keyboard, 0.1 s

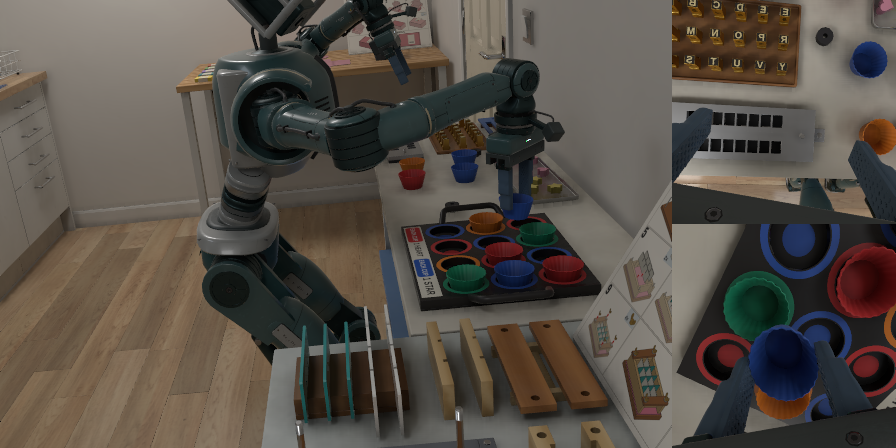R 270 448 1233, -1 100 1, -70 0 -71, 48. L 142 335 1911, 37 93 -6, -15 -1 -99, 110. Base. Camera 1403, -4 35 94, 100 10 0

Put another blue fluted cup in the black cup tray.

R> d9 f1 s20 x2
